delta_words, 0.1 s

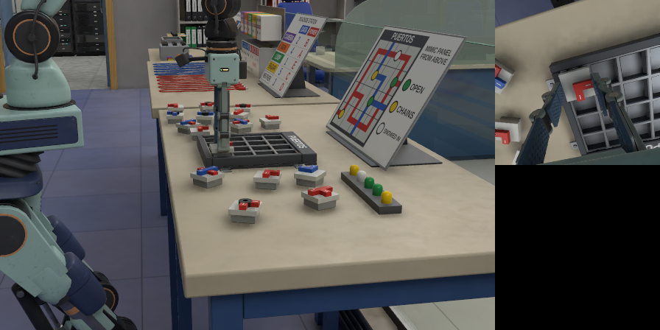R -56 308 1296, -1 100 0, -16 -1 99, 46. Base. Camera 1217, 0 27 96, 100 0 0

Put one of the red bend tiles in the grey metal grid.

R down 8 tipaway 0 close 11 B500500500
